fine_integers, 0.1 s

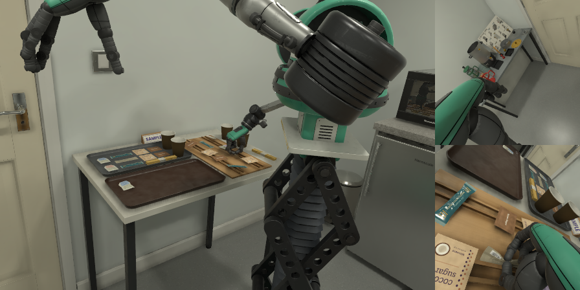R 218 -497 13, 0 1 -100, 89 46 1, 0, tips 17 37 108, 19 52 108, 6 45 63, -10 43 56, -22 42 51. L 441 395 501, 1 0 -100, -96 -26 -1, 96, tips 15 12 123, 21 -106 124, 4 -106 125, -13 -107 122, -28 -104 102. Base. Camera 170 878 576, 9 -93 -35, -99 -12 7
21752,-49689,1321,-16296,-26803,-156,0,1665,3658,10751,1949,5161,10814,643,4496,6266,-1047,4323,5564,-2207,4163,5069,44080,39466,50068,-24913,19024,-21,9600,1511,1202,12308,2107,-10567,12423,401,-10620,12530,-1250,-10691,12154,-2811,-10439,10221,0,0,0

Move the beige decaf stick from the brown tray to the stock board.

21580,-49954,1294,-16061,-26943,-156,0,1790,4388,10400,2038,4575,10477,644,4473,6329,-1070,4354,5546,-2164,4160,5064,44093,39485,50057,-24913,19024,-18,9600,1510,1202,12308,2107,-10567,12423,400,-10620,12530,-1250,-10690,12154,-2811,-10439,10221,-4,-9,-1
